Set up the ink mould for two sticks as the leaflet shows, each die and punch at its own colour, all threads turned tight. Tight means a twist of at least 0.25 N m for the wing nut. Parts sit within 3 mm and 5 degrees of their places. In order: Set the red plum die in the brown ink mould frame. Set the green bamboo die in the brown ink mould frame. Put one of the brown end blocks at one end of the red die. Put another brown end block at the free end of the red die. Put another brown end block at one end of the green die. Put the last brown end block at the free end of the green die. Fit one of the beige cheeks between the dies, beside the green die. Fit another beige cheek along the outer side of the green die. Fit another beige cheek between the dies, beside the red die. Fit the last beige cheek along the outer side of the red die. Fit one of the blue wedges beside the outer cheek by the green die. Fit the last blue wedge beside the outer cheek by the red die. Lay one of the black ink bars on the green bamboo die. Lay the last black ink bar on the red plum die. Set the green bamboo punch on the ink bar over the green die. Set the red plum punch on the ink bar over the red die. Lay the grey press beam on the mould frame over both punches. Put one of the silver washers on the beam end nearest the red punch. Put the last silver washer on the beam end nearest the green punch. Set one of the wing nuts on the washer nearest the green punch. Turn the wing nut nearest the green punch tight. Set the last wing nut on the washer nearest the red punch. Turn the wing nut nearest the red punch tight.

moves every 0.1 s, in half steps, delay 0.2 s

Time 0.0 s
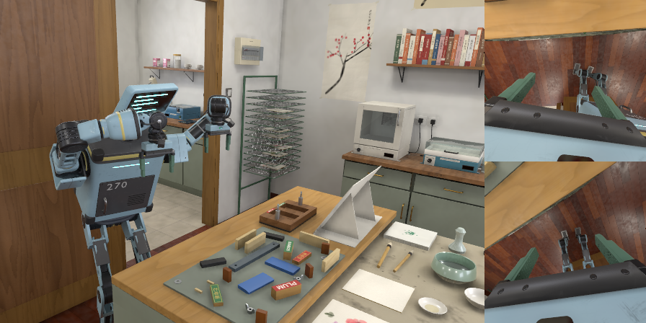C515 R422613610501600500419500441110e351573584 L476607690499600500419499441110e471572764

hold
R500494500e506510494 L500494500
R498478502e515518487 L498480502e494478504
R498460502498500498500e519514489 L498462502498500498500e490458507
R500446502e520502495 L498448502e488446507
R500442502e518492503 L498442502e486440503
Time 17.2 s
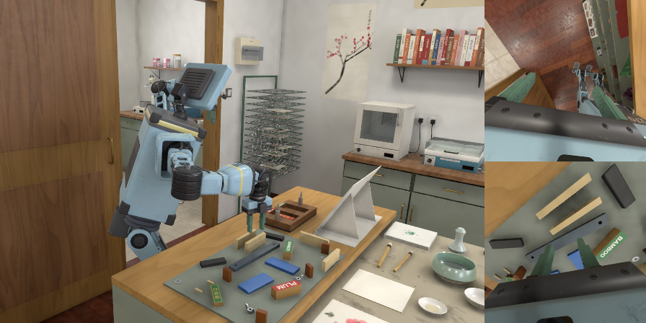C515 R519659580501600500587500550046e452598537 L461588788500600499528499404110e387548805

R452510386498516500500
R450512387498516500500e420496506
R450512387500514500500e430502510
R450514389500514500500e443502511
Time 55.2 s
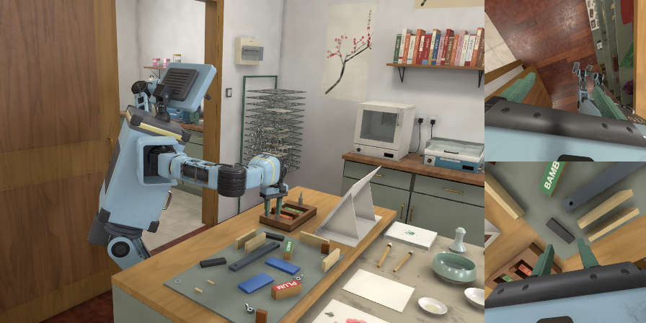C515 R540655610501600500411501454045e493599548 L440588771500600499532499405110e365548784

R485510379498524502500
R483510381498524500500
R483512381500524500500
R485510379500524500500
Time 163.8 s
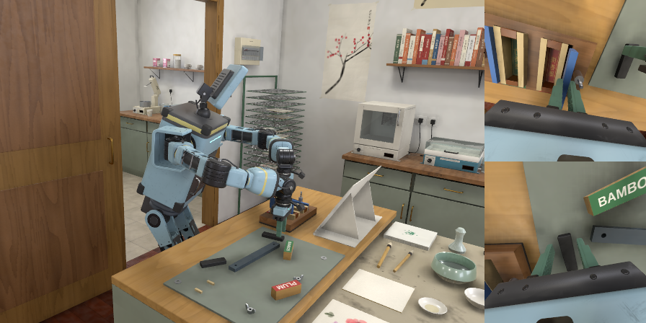C515 R551675615500600500458500409044e482602586 L553658660500600500441500419011e539599736

L500502500
L500506500e500496498
L500510500
L502510500
L502512500
L500512500
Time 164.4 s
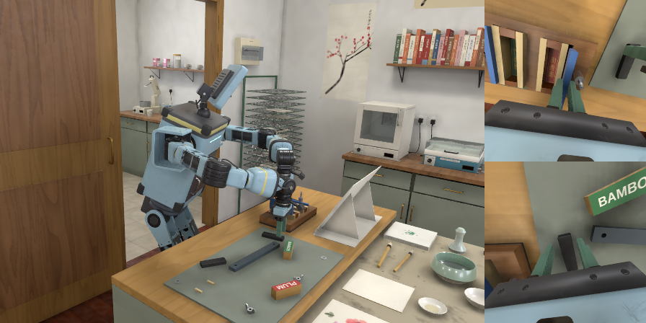C515 R551675615500600500458500409044e482602586 L553659660499600500441499419011e539599736

L500510500
L500510502
L500510502
L500512500
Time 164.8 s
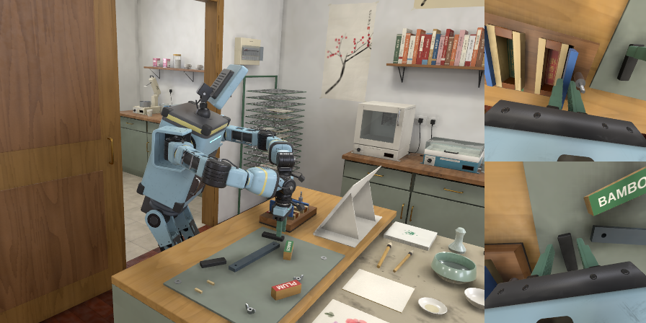C515 R551675615500600500458500409044e482602586 L554662660500600500441499419011e539600736

L500510500
L500510500
L500512500
L500512500
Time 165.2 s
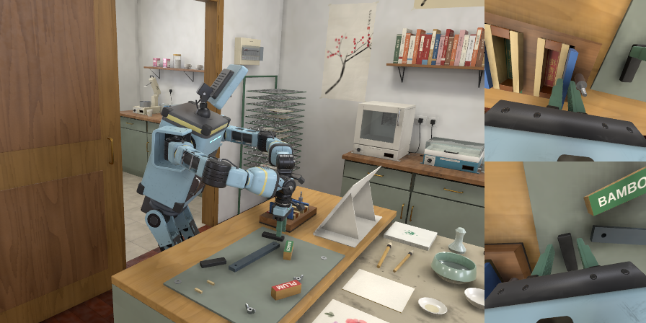C515 R551675615500600500458500409044e482602586 L554664660500600500441499419011e539602736

L500510500
L502510500
L500512500
L500512500
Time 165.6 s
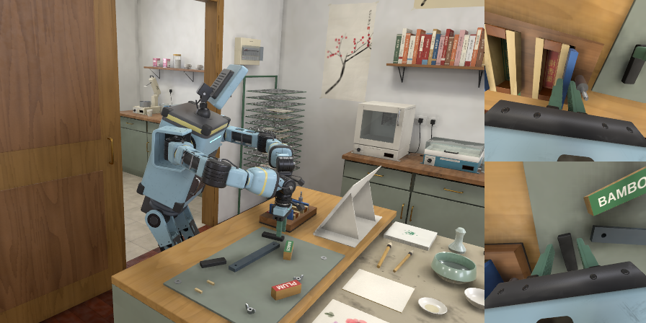C515 R551675615500600500458500409044e482602586 L554667660499600500441499419011e539603736

L500512500
L500510500
L498508500
hold
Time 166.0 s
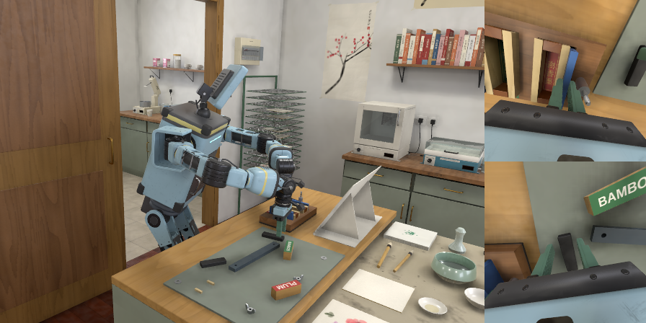C515 R551675615500600500458500409044e482602586 L554670660500600500441500419011e538605736

hold
L500500498
hold
L500500500500500500510
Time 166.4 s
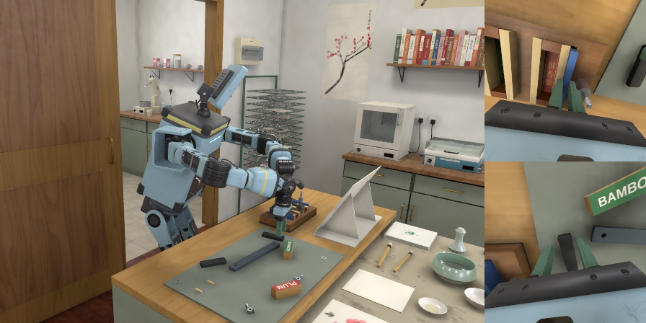C515 R551675615500600500458500409044e482602586 L554670660500600500441500419011e538605736

R500502498 L500500500500500500505
R500504498
R500512500 L500498500
R500520500 L500496500
